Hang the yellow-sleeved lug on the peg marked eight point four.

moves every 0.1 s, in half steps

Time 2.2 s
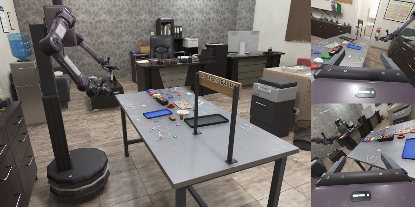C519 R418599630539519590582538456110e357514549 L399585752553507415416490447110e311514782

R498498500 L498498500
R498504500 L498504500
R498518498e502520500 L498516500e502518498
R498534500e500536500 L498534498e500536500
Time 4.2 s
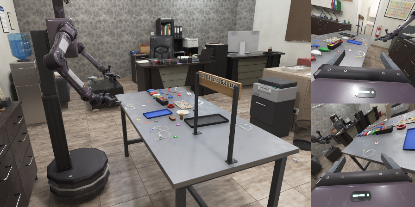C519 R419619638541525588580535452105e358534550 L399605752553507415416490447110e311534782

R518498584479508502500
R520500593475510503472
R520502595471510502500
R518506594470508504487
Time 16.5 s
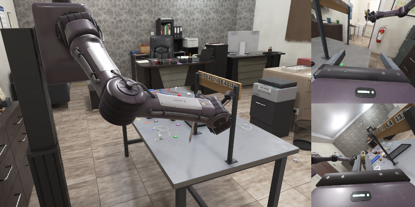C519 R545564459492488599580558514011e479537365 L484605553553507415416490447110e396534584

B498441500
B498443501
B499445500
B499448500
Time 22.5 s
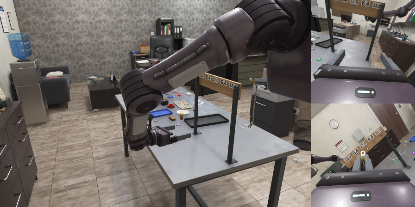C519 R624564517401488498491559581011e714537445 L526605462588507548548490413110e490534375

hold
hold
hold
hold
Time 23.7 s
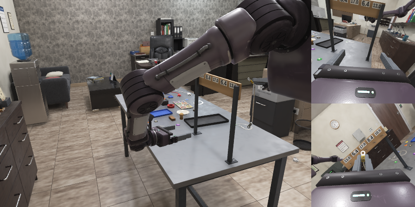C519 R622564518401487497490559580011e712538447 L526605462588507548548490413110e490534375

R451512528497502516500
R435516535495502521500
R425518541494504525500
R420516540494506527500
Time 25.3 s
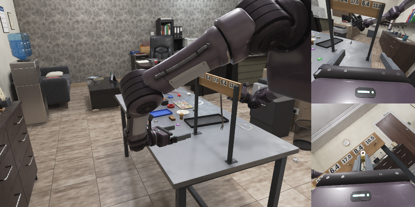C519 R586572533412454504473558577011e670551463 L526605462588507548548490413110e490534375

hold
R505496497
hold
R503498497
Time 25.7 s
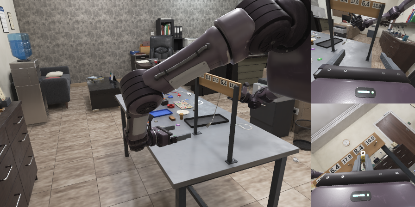C519 R586572533412453504472558577011e671551463 L526605462588507548548490413110e490534375

hold
hold
hold
hold
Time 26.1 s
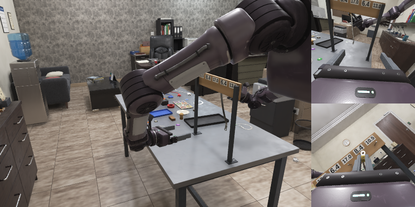C519 R586572532412453504473558577011e671551463 L526605462588507548548490413110e490534375

hold
hold
hold
hold
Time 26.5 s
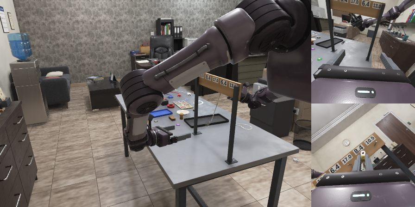C519 R586572532412453504473558577011e671551463 L526605462588507548548490413110e490534375

hold
R497494495
R489492493
R487494493
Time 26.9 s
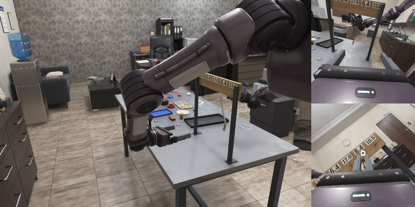C519 R585572532412454504473558577011e671551463 L526605462588507548548490413110e490534375

R490496492
R488498491
R486498491
R482498490
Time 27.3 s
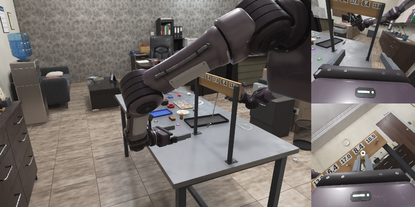C519 R582572531412453503472558577011e670552462 L526605462588507548548490413110e490534375

R480498489
R478498489
R480498489
R487498493
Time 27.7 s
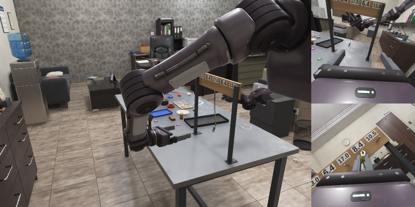C519 R577572529412453503472558577011e667553461 L526605462588507548548490413110e490534375

hold
hold
hold
hold
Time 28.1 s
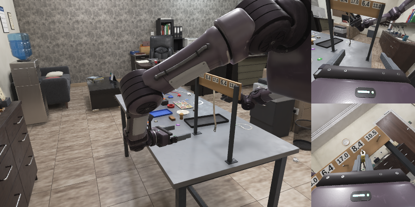C519 R576572529412454504473558577011e667553461 L526605462588507548548490413110e490534375

hold
hold
R503498497500500500521
hold
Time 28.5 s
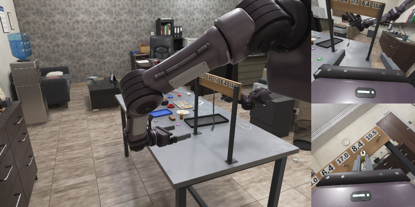C519 R576572529411454504473558577011e667553461 L526605462588507548548490413110e490534375

hold
hold
hold
hold
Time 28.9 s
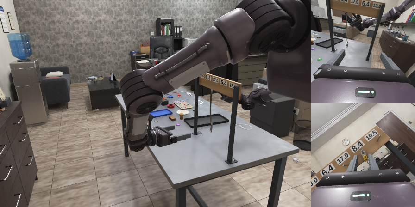C519 R576572529411454504473558577032e667553461 L526605462588507548548490413110e490534375

R504498499
R512498501
R522500503
R538502506500500500503
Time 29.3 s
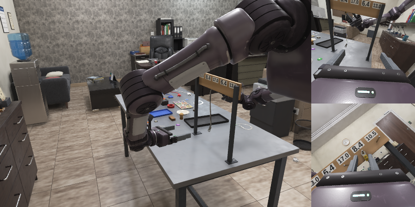C519 R577572529411454504473558577032e668553462 L526605462588507548548490413110e490534375

R549504511500500498513
R561506513504500491500
R568508515506500481523
R574512516508500473500
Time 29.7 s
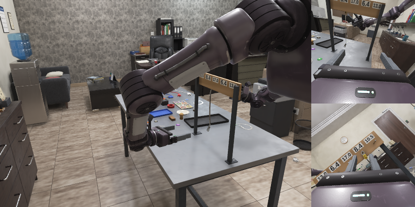C519 R590574533408460503477558578045e676550463 L526605462588507548548490413110e490534375

R578514517510500472520e547460521
R574512516510500474500e536460522
R566510515509500477511e529464519
R549508511506498483500e519472515
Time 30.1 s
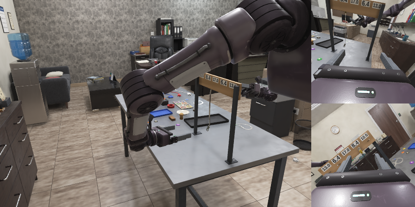C519 R606577537402479501489556582076e686542466 L526605462588507548548490413110e490534375

R531502507505500489500e510482510
R516500502e501492506
R505498497
hold
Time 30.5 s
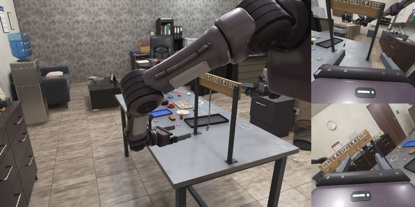C519 R610578539401484500492555583076e688539467 L526605462587507548548490413110e490534375

hold
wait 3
R499498496
hold
hold
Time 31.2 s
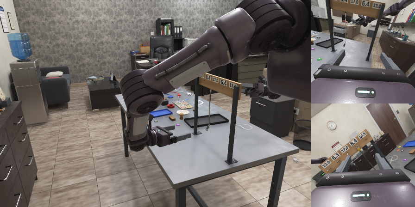C519 R610578538401484500491555583076e688540466 L526605462588507548548490413110e490534375

R500498498
hold
hold
hold
hold
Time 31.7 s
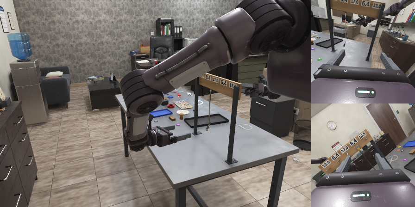C519 R610578538401484500491555583076e688540467 L526605462588507548548490413110e490534375

hold
hold
hold
hold
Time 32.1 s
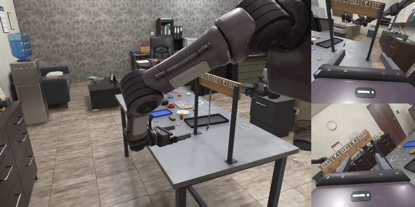C519 R610578538401484500491555583076e688540467 L526605462588507548548490413110e490534375

done
